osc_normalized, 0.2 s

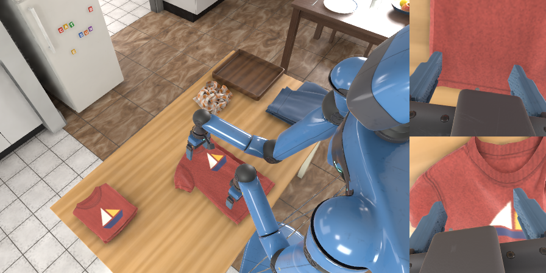R 566 -232 66, 9 9 -99, -46 -88 -13, 93. L 331 -68 54, 8 -4 -100, -45 -89 0, 93. Base. Camera 265 480 1213, 21 -56 -80, -95 -31 -2

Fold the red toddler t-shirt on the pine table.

[0.165, 0.086, -0.086, -0.089, 0.097, 0.001, -0.98, -0.067, -0.022, -0.069, 0.035, 0.074, -0.009, -0.98, 0.000, 0.000, 0.000]
